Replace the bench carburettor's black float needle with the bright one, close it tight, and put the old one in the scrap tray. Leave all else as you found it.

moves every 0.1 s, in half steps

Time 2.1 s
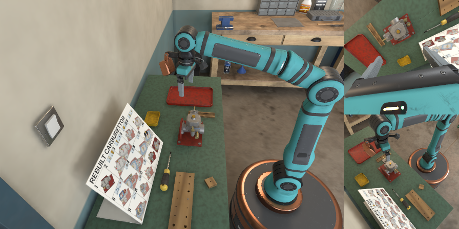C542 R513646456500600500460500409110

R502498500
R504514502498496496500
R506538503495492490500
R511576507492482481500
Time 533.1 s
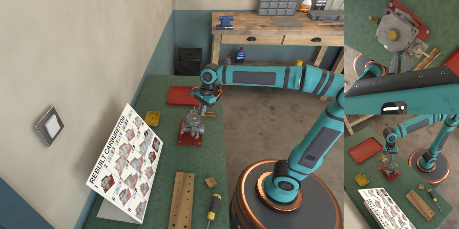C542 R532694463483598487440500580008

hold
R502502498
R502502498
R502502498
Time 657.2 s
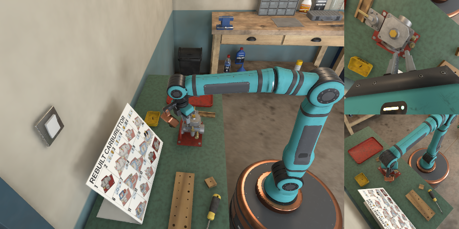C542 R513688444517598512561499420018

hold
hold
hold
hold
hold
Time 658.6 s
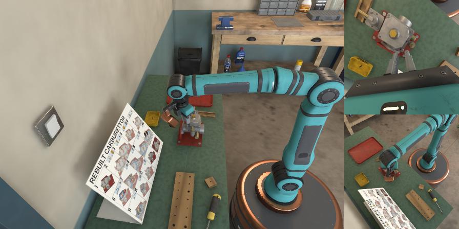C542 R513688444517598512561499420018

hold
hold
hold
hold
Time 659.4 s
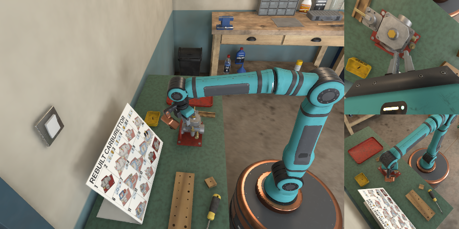C542 R513691444517598512561499420014

R504524500
R504516500
R502508500
R502502500500500502503
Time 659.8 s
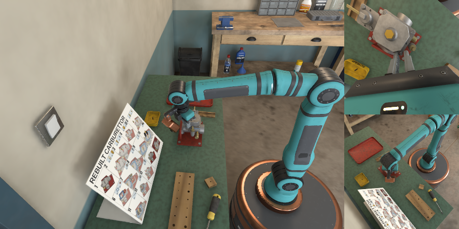C542 R513695444517598512561499420014

hold
hold
hold
hold
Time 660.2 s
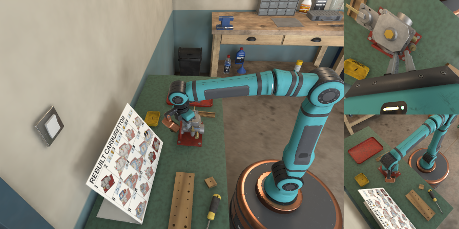C542 R513695444516598512561500420017

hold
hold
hold
hold
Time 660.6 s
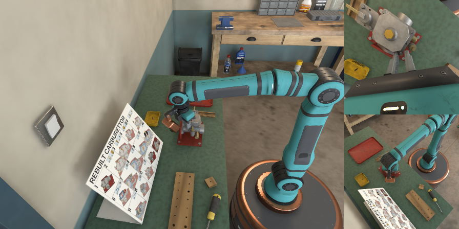C542 R513695444516598512561500420017

hold
hold
hold
hold
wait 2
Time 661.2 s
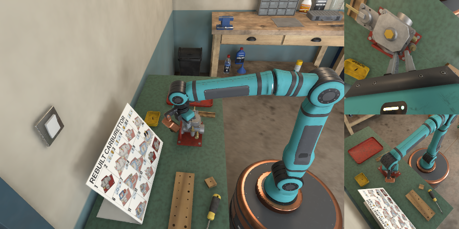C542 R513695444516598512561500420017

hold
hold
hold
hold
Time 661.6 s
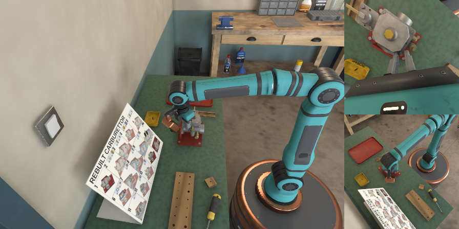C542 R513695444516598512561500420017

hold
hold
hold
hold
hold
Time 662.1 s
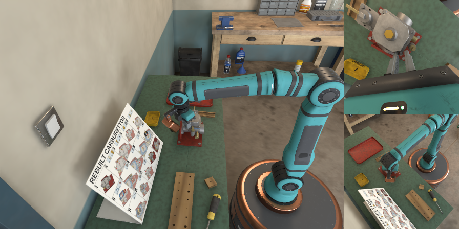C542 R513695444516598512561500420017

hold
hold
hold
hold
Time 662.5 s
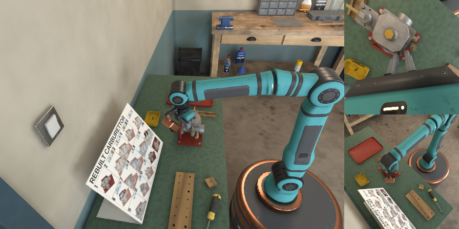C542 R513695444516598512561500420017

hold
hold
hold
hold
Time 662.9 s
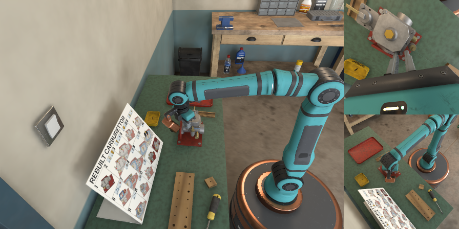C542 R513695444516598512561500420017

hold
hold
hold
hold
hold
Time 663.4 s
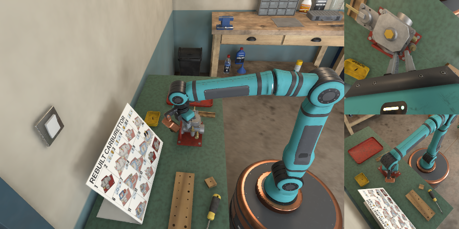C542 R513695444516598512561500420017

hold
hold
hold
hold
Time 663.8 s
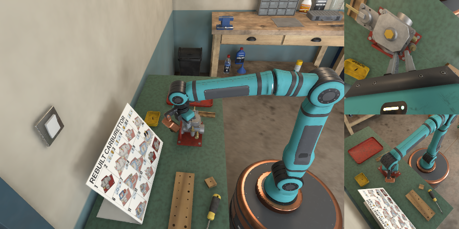C542 R513695444516598512561500420017

hold
hold
hold
hold
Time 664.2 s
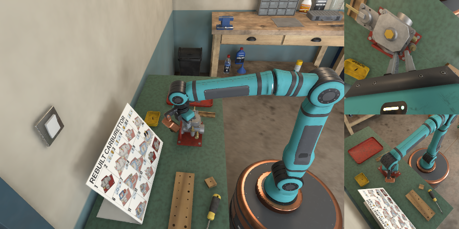C542 R513695444516598512561500420017

hold
hold
hold
hold
hold
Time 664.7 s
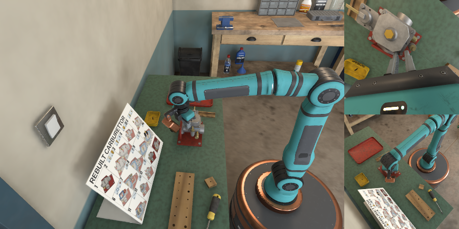C542 R513695444516598512561500420017

hold
hold
hold
R502498500500500500497
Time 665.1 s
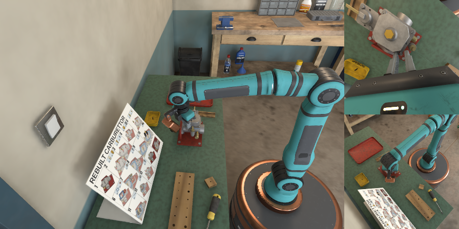C542 R513695444516598512561500420017

hold
R502498500500500500497
hold
R502498500500500500497
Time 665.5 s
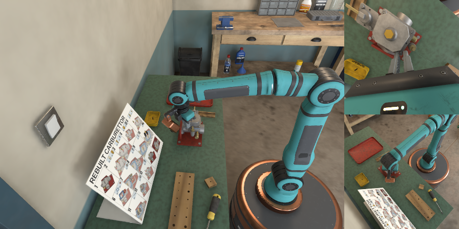C542 R513695444516598512561500420011

hold
hold
hold
hold
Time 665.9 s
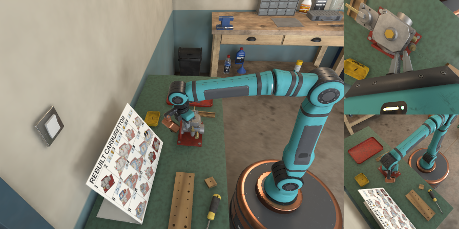C542 R513695444517598512561500421009

R502496502500500500496
R502496502500500500497
hold
R502494500
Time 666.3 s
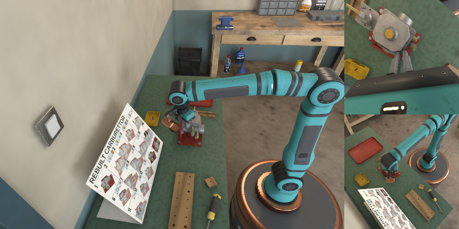C542 R513695444517598512561500421008

hold
R502494500
hold
hold
hold
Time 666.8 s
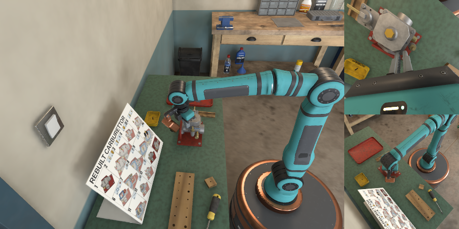C542 R513695444517598512561500421008

hold
hold
hold
hold
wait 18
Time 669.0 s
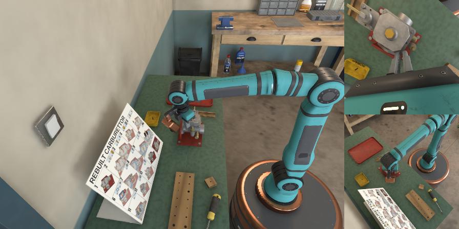C542 R513695444517598512561500421008

hold
hold
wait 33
R504496500
R502494500
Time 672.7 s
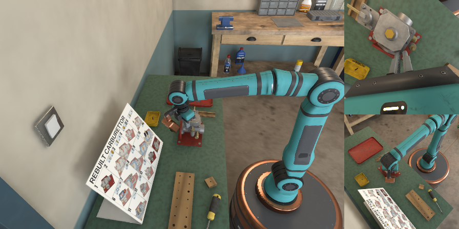C542 R513695444517598512561500421008

hold
R502494500
hold
hold
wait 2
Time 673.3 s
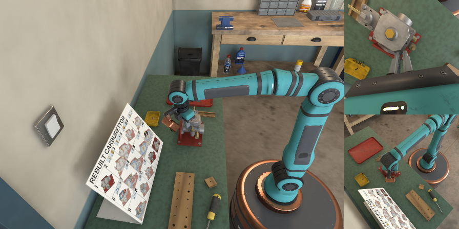C542 R513694444517598512561500421008

hold
hold
hold
hold
hold
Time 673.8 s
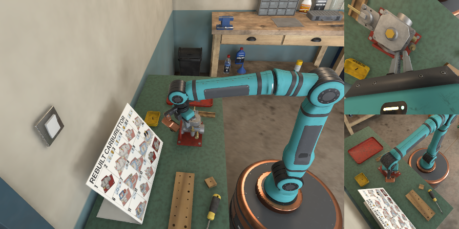C542 R513694444517598512561500421008

hold
hold
hold
hold
hold
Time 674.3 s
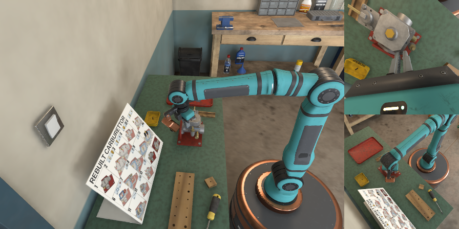C542 R513694444517598512561500421008

hold
hold
hold
hold
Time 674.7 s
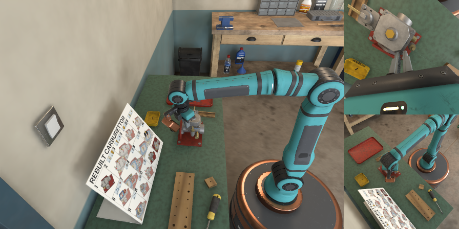C542 R513694444517598512561500421008

hold
hold
hold
hold
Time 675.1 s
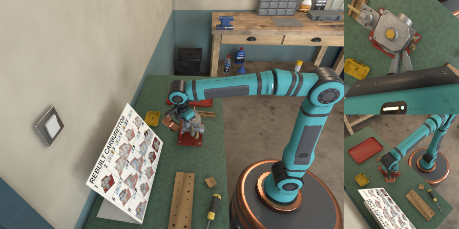C542 R513694444517598512561500421008

hold
hold
hold
hold
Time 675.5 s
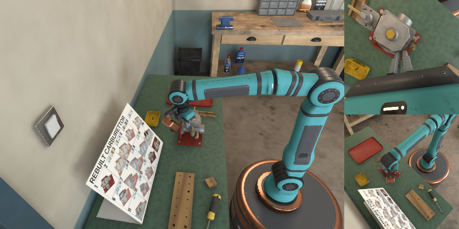C542 R513694444517598512561500421008

R502496500
hold
R502500500500502500497
hold
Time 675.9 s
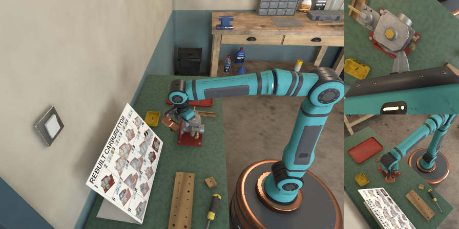C542 R513694444517598512560500420000

hold
hold
hold
hold
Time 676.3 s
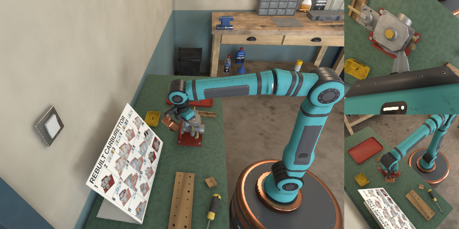C542 R513694444517598512560500420000

hold
hold
hold
hold
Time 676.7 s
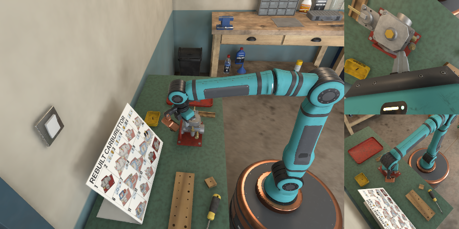C542 R513694444517598512560500420000

hold
hold
hold
hold
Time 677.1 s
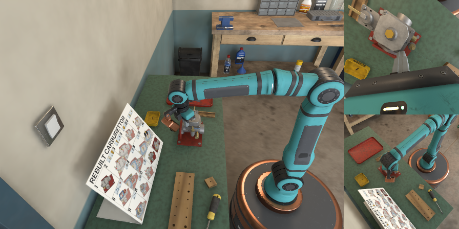C542 R513694444517598512560500420000

hold
hold
hold
hold
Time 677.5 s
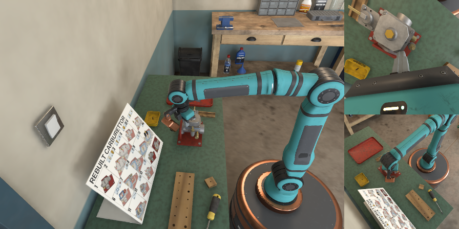C542 R513694444517598512560500420000

hold
hold
hold
hold
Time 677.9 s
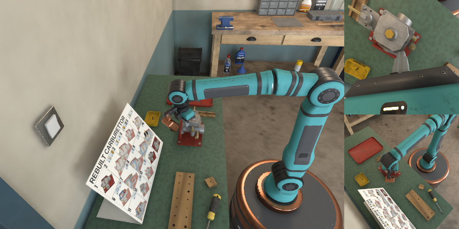C542 R513694444517598512560500420000

hold
hold
hold
hold
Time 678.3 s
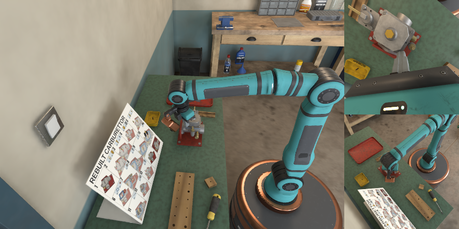C542 R513694444517598512560500420000

hold
hold
hold
hold
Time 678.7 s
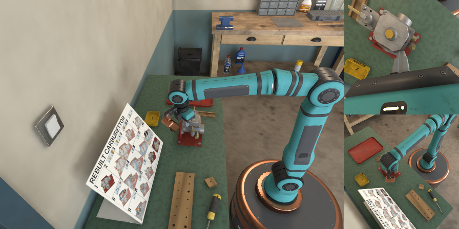C542 R513694444517598512560500420000

hold
hold
hold
hold
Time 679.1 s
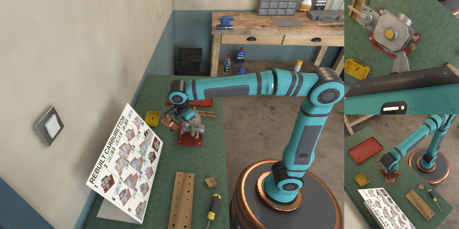C542 R513694444517598512560500420000

hold
hold
hold
hold
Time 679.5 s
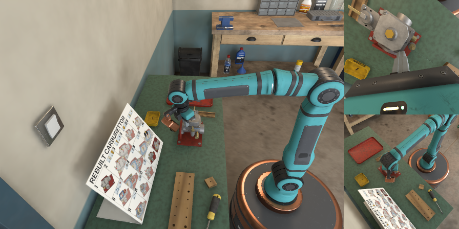C542 R513694444517598512560500420000

hold
hold
hold
hold
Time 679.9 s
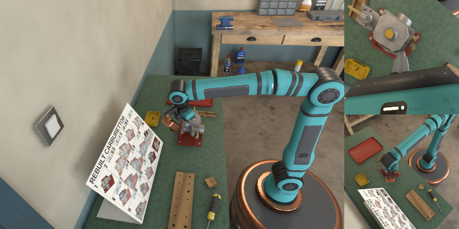C542 R513694444517598512560500420000

hold
hold
hold
hold
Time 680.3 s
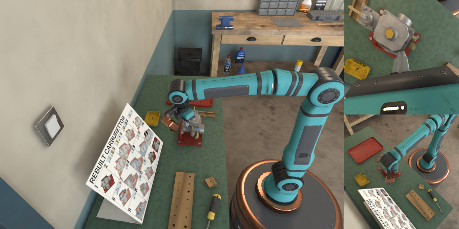C542 R513694444517598512560500420000

hold
hold
hold
hold
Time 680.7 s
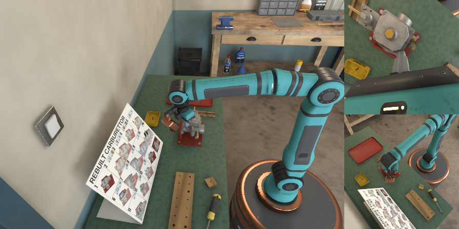C542 R513694444517598512560500420000

hold
hold
hold
hold
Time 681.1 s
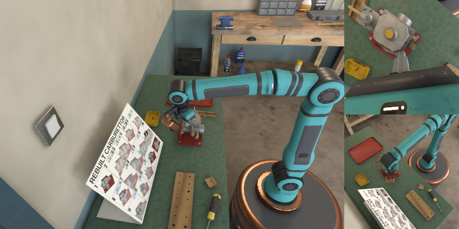C542 R513694444517598512560500420000

hold
hold
hold
hold
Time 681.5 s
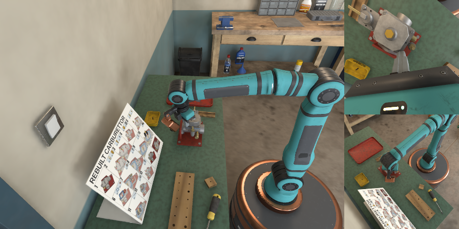C542 R513694444517598512560500420000

hold
hold
hold
hold
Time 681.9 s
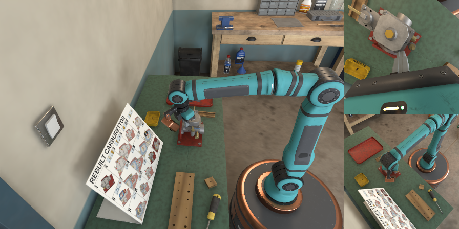C542 R513694444517598512560500420000

hold
hold
hold
hold
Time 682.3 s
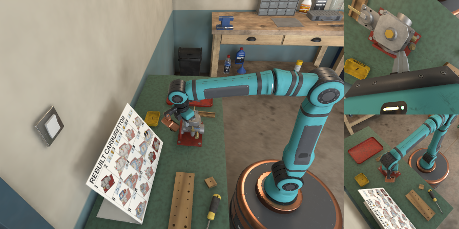C542 R513694444517598512560500420000

hold
hold
hold
hold
